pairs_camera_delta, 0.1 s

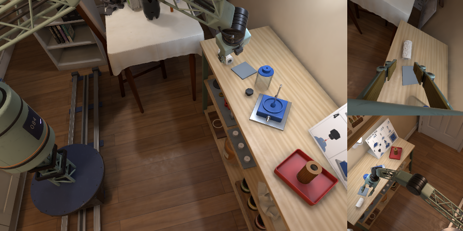R 285 -305 1130, 20 7 98, 86 -49 -14, 66. Camera 887, -11 -58 -81

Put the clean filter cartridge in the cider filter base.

position x=-8 y=-30 z=+22 rotation rx=+5.5 ry=-3.3 rz=+1.9
